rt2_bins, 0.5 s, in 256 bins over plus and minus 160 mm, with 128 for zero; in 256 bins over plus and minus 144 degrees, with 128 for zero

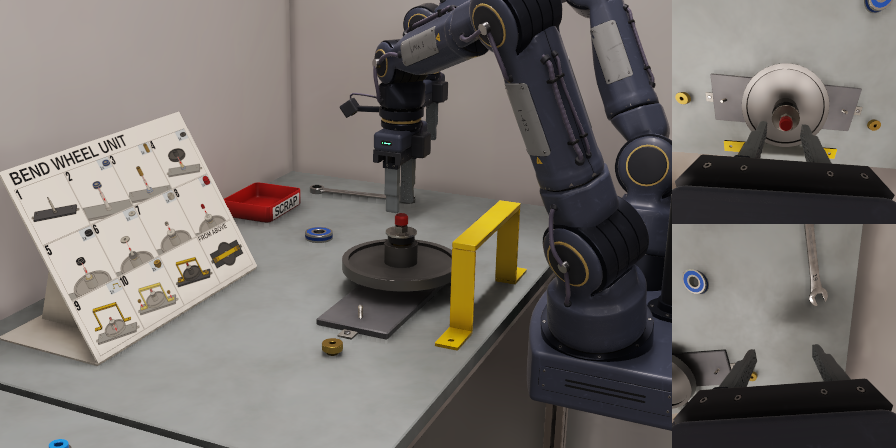R 513 -278 1022, 0 1 -100, 0 -100 -1, 80. L 402 85 1018, 0 0 -100, 1 -100 0, 48. Base. Camera -227 1544 1527, 43 -84 -33, -89 -45 -1

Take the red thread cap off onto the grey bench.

0 128 128 128 128 128 128 70 126 126 110 128 128 128 228 128 128 128
